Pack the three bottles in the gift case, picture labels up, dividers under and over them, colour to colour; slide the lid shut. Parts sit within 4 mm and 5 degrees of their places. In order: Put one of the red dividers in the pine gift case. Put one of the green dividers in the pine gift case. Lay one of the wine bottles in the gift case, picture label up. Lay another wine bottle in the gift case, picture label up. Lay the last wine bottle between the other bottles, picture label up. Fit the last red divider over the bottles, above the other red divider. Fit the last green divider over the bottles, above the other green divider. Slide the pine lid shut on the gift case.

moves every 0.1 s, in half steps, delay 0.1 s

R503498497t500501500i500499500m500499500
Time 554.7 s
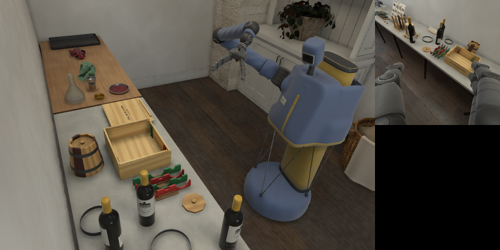C536 R567666616456549425411489545152t500408677i515590678m485590678e572664773

R504496499t500509500i500491500m500491500
R504494499t500512500i500488500m500488500e511496517
Rt500511499i500489499m500489499e514494517
Rt500508499i500490499m500490499
Rt500507500i500489500m500489500
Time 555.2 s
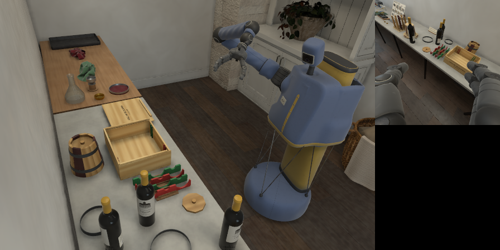C536 R567665616456549425411489545136t500420677i515578678m485578678e573662774

Rt500506500i500488500m500488500
Rt500506500i500488500m500488500
Rt500507500i500488500m500488500
Rt500508500i500488500m500488500
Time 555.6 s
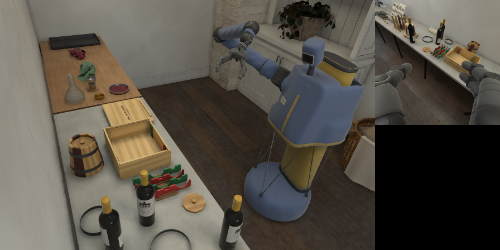C536 R567665616456549425411489545115t500428677i515565678m485565678e573662774

R506496497t500508500i500488500m500488500
R506494497t500509500i500488500m500488500
Rt500509500i500488500m500488500
Rt500510500i500488500m500488500
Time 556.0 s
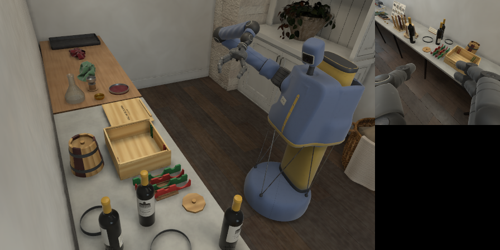C536 R568665616456549425411489545091t500437677i515551678m485551678e573662774

Rt500510500i500488500m500488500
Rt500510500i500488500m500488500
Rt500511500i500488500m500488500
Rt500512500i500488500m500488500
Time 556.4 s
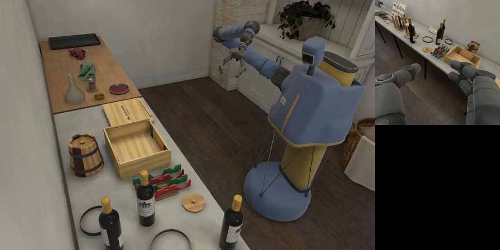C536 R568665616456549425411489545065t500449677i515537678m485537678e573661774

Rt500512500i500488500m500488500
Rt500512500i500495500m500495500 B503501501
Rt500512500i500495500m500495500 B509502502
R501500496t500512500i500497500m500497500 B516503503
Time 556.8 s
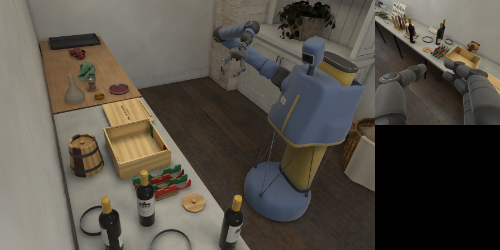C536 R568665616456549425411489545038t500463677i515524678m485524678e573662774

Rt500505500i500499500m500499500 B521505505
Rt500507498i500492498m500492498 B527507507
Rt500504500i500499500m500499500 B534508508
Rt500507498i500496499m500496499 B539509509
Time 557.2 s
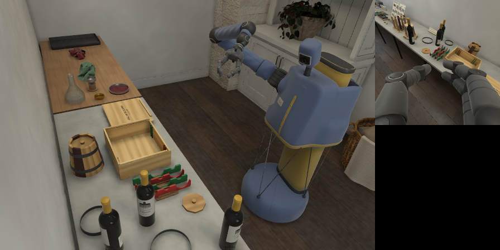C536 R560665609457549424411489544025t500474676i515521678m485521678e563662767

Rt500514495i500491497m500491497 B544510510
Rt500501500i500499500m500499500 B548512512
Rt500497502i500504501m500504501 B551513513
B555513513
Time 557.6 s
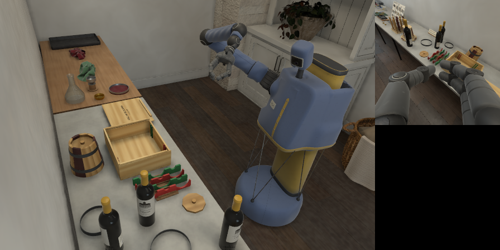C536 R545665596459549423409489541006t500485673i515513676m485513676e544662753

B558513513
B559514514
B559515515
B560515515
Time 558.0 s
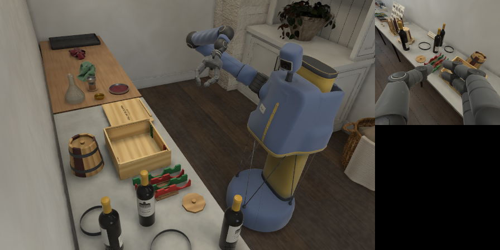C536 R526665576462549421408489537019t500479676i515520678m485520678e518662734

B560514514
B559514514
B558514514
B555514513
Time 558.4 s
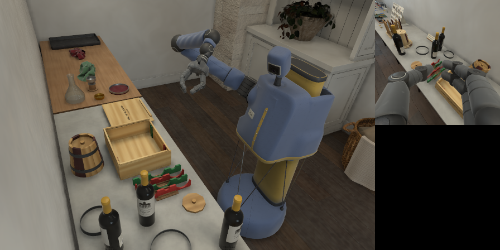C536 R507665555466549420406489533019t500478676i515520678m485520678e492661712

B552513512
B548512512
B544510511
B539509509
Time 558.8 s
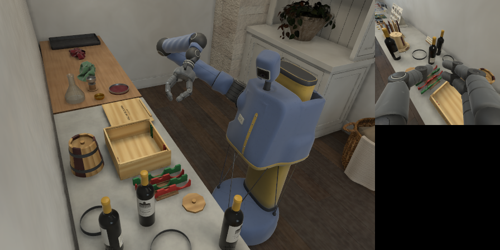C536 R491665536469549419405489530019t500478676i515520678m485520678e470661693

B534508508
B529507507
B522505505
B516504504
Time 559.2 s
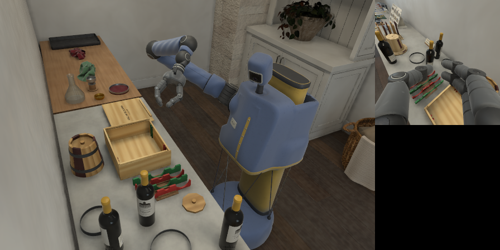C536 R480665523471549418404489527019t500478676i515520678m485520678e456661679

B509502502
hold
hold
hold
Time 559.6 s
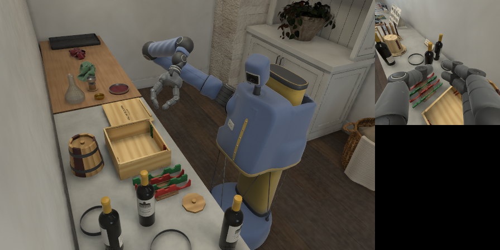C536 R477665519471549418404489527019t500478676i515520678m485520678e452661675

hold
R501510493503506497500e504490499
R504520490506514494500e511466489
R507540482509524492500e516442468
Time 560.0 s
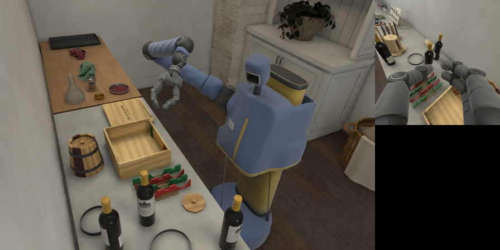C536 R477666519470550418405489528019t500478676i515520678m485520678e452660674

R509562475513532490500e512436438
R506584466514536489500e503442407
R506600460516538487500e512432395
R507610459514538486500e540402404
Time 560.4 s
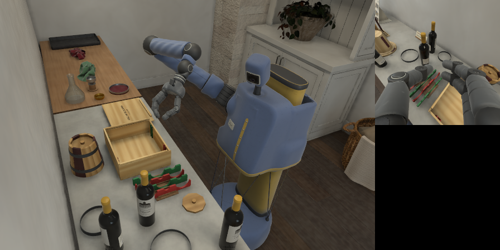C536 R478679514459558430412493547019t500478676i515520678m485520678e455647661

R509614460516538487500e568378407
R509614463514536489500e583376399
R506614463514534489500e576402386
R503612466513532487500e542454374
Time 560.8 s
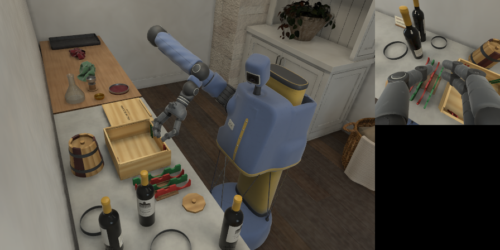C536 R478704506448568449427496568019t500478676i515520678m485520678e467623638

R500618466514534486500e514498357
R503618469513532487500e514506360
R506610472511530489500e547480372
R506586480510526490500e559472397
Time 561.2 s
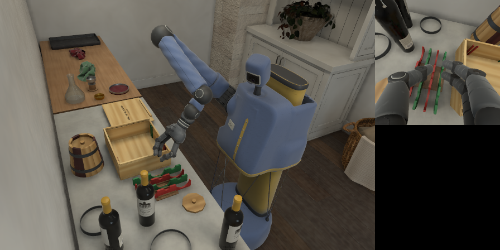C536 R477729500445577469445495583019t500478676i515520678m485520678e474618609

R506560489507518493500e533492428
R503534494504510496500e503512463
R500516500
hold
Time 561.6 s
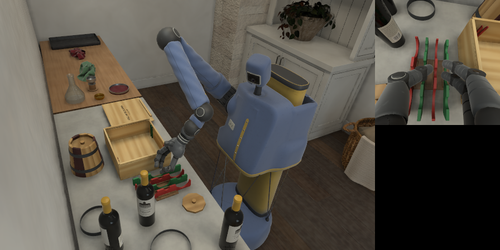C536 R478744497445582481457492590019t500478676i515520678m485520678e482615593

hold
hold
hold
hold
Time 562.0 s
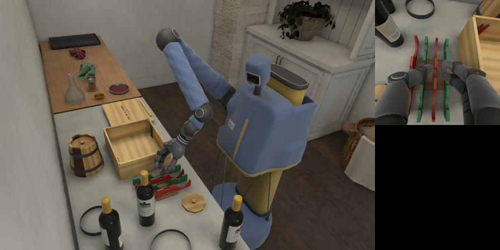C536 R478744497446582481457493590019t500478676i515520678m485520678e482615592

R501498499
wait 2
R500504497
R496514496
R492526494
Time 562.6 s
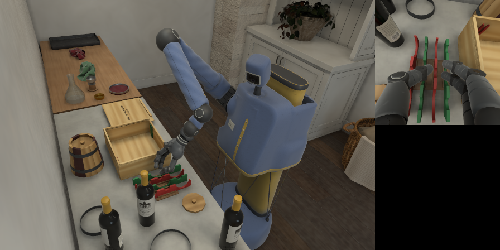C536 R478745497446582481457493590019t500478676i515520678m485520678e482616592

R489536494
R492538497
R494532497
R499528499
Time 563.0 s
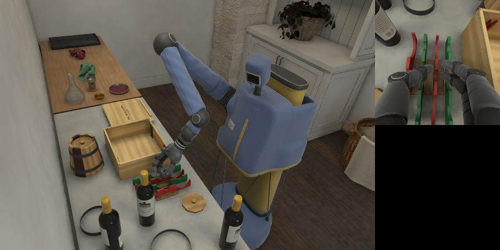C536 R475752496446582481457493590019t500478676i515520678m485520678e478620589

R501526499
R501524499e496514482
R501524499t500504500i500497500m500497500
R501518499t500505500i500496500m500496500
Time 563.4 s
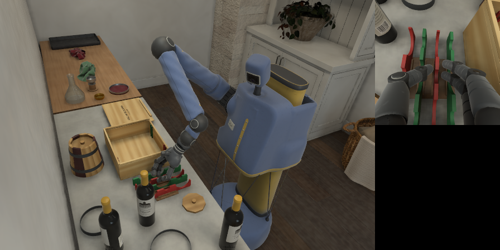C536 R474758496446582481457493590019t500478676i515520678m485520678e477624585

R501510499i500496500m500496500
R501502499t500505500i500496500m500496500
R503500500t500505500i500496500m500496500
R503498500i500496500m500496500
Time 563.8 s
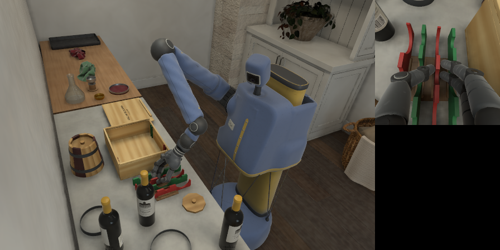C536 R474761495446582481457493590010t500484676i515516678m485516678e476625584

Rt500499500i500501500m500496500
Rt500505498i500496499m500497499
Rt500517492i500488495m500489495
Rt500528485i500479491m500481491
